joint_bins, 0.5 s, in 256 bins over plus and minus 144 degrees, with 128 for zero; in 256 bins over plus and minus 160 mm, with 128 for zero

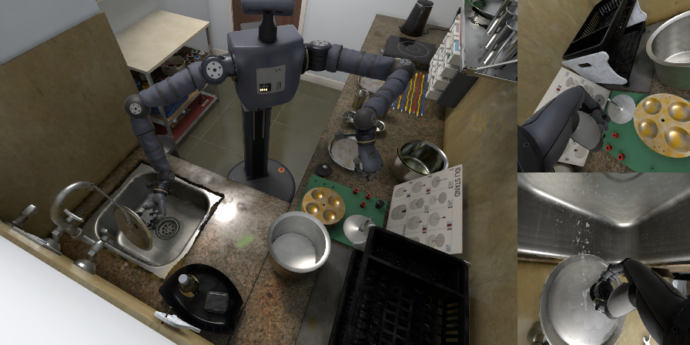R joints 35 78 -95 86 -52 -57 7, 463 -636 70, 67 -66 36, 60 18 -78, 31, tips 15 27 124, 24 70 125, 6 74 125, -10 43 56, -22 42 51. L joints 97 50 -98 108 59 -71 70, 585 208 244, 0 0 -100, -100 -9 0, 0, tips 21 -44 80, 17 -47 124, 6 -44 75, -10 -40 66, -22 -39 60. Torso joints 771. Base. Camera 1012 -303 1028, -56 16 -81, 26 96 1

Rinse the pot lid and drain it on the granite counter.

129 128 128 130 137 127 113 42 128 128 128 128 128 128 128 128 128 128 128 128 128 128 128 128 128 128 128 128 128 128 0 128 128 128 128 128 128 128 128 128 128 128 128 128 128 128 128 128 128 128
